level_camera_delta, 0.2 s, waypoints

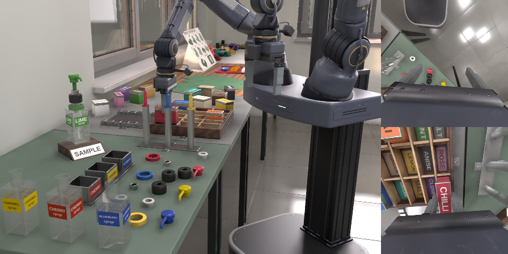R -90 401 1542, -1 100 0, -26 0 -97, 32. L 195 236 1142, 0 100 0, 49 0 -87, 110. Base. Camera 495, 0 29 96, 100 0 0

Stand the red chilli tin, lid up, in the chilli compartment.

R500517500500500500495 L500500500 B500500500
